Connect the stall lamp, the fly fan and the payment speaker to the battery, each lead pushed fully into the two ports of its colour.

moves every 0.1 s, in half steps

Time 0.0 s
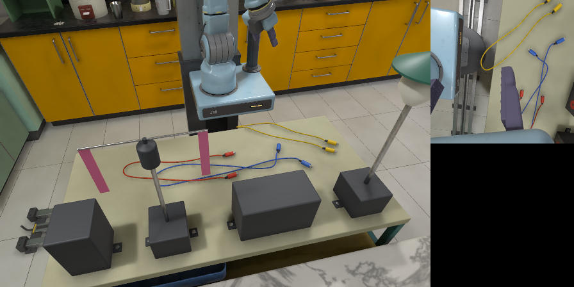C543 R540581440541590514552489415072e498506506

hold
B500497500
B500487500
B500474500
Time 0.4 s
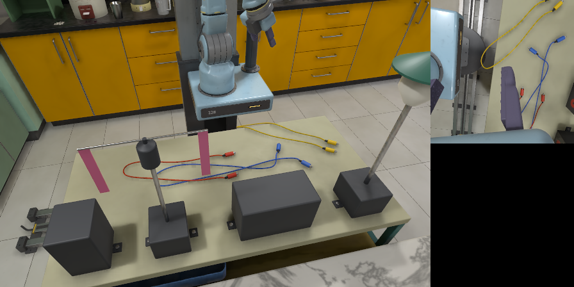C543 R537581440541590514552489415072e496506506

B500463500
B500453500
B500445500
B500439500
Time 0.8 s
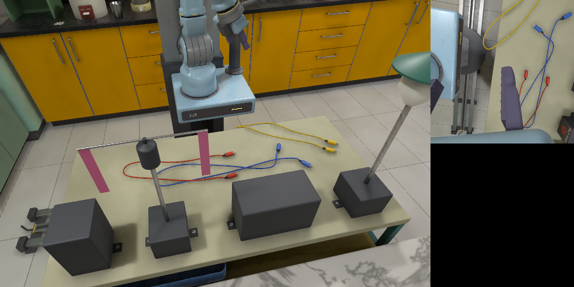C543 R516581435541590514552489415072e477506502

B500437500
B500439500
B500443500
B500448500
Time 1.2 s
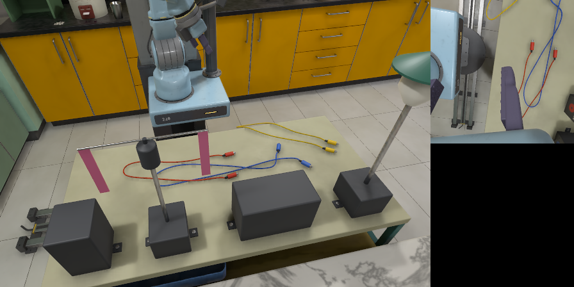C543 R491581430541590514552489415072e451506497

B500456501
B500467501
B500479500
B500491499
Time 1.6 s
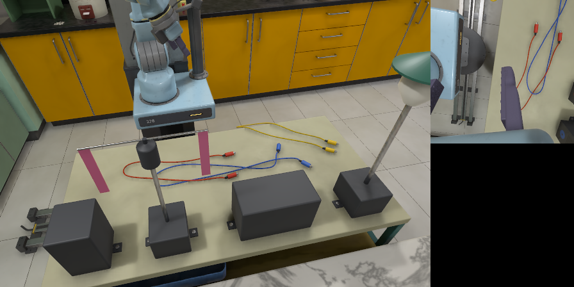C543 R478581428541590514552489415072e436506494

hold
hold
hold
hold
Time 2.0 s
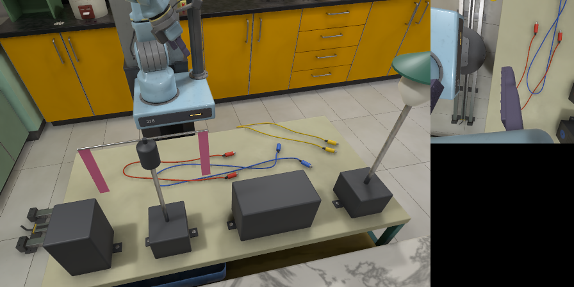C543 R478581428541590514552489415072e436506494

hold
R516510499500504498460
R536520497502510498460
R558534494503516495460
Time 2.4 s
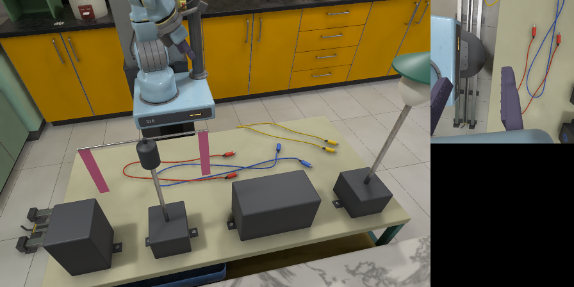C543 R483584427543589512548489413053e437506492

R576546492503520493462
R588554490503522493500
R594554489502524491500
R596556490504526491500
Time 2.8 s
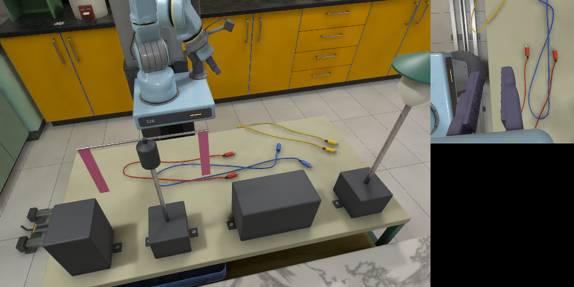C543 R502596425550587506532489406022e442506482

R598558490504526491500
R596556488502526491500
R594556491502526491500
R596556490502526491500
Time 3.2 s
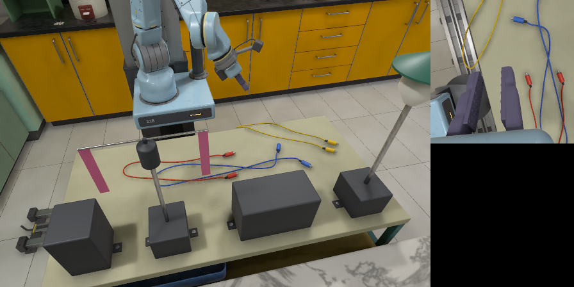C543 R523608423555583498512490401022e451509468

R596556488502526491500
R586552490502524491500
R578546492502520491500
R567538490501516494500
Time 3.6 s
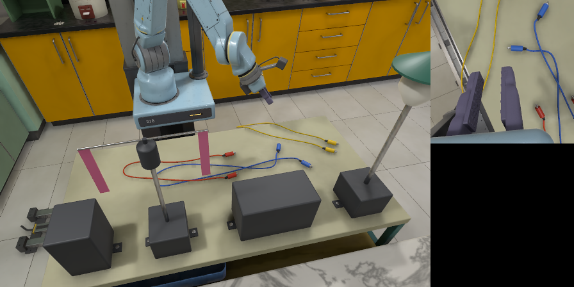C543 R541619421559580491495492400022e463516455

R549528492501512496500e517528445
R534518495501510496500e513520463
R527514494501508496500e525514491
R530516498500508498500e541510512
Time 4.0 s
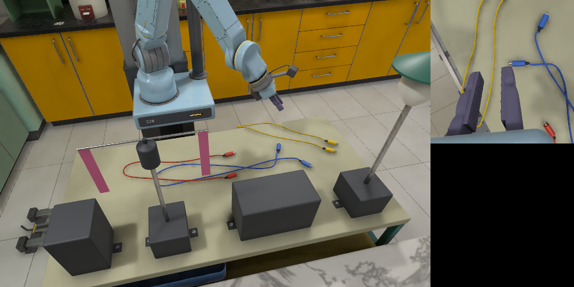C543 R548623420560579487488493401022e468520447

R530516498500508498500e544510517
R530514496499508496500e544510517
R545524493501512494500e563520520
R565538490503518493500e584534521
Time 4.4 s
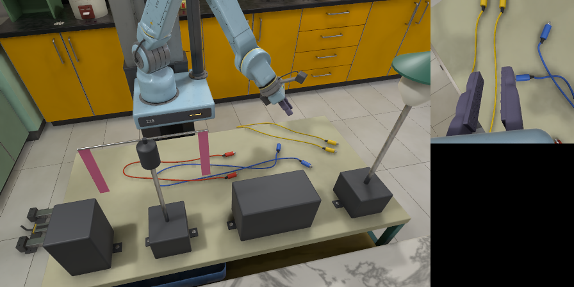C543 R557628419561577483480494402022e479523451

R582548491503522493500e598546529
R588550490502524491500
R590552491502524491500
R584548491503522493500e593562544
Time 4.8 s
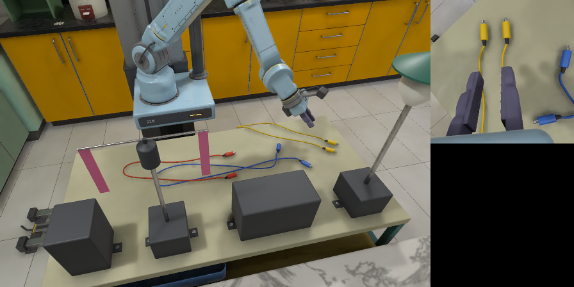C543 R575640416561575474463498407022e500535457

R570540494501518494500e579558545
R553530497501514494500e557546539
R530518498501510496500e536530525
R514506497e517512513
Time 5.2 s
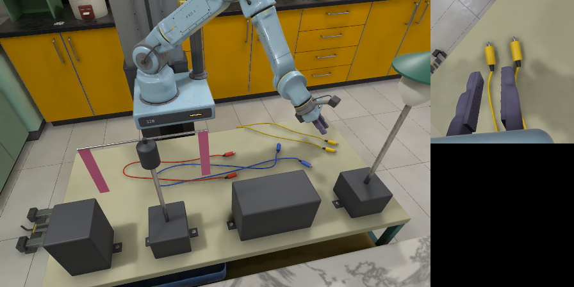C543 R585645415561573469455500411022e513545464

hold
hold
hold
R508514500
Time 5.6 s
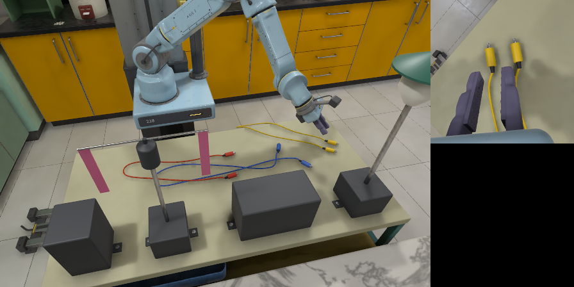C543 R585645415561573469455500411022e514545465

R520530500
R529544500
R531546500
R524542499
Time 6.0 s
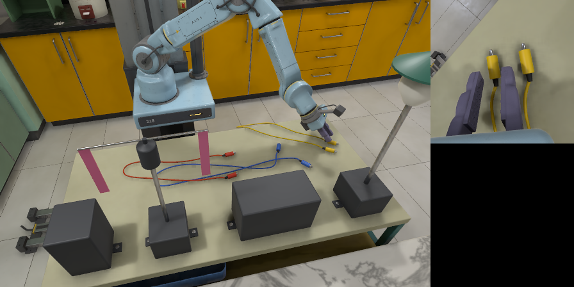C543 R591655415561573469454500411022e519553465

R516532499e522534510
R508516498
hold
hold
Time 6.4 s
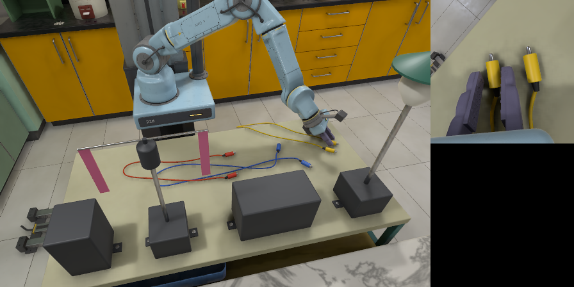C543 R593658415561573469454500411022e522558466

hold
R500500500500500500478
hold
hold
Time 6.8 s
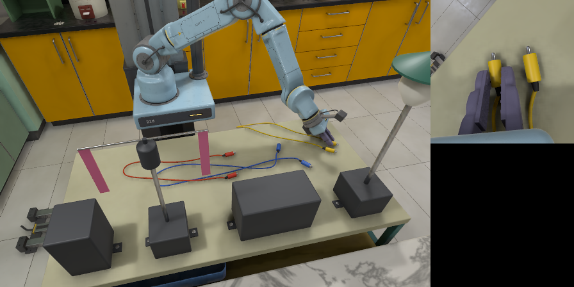C543 R593658415561573469454500411013e522558466

hold
hold
hold
R500498500
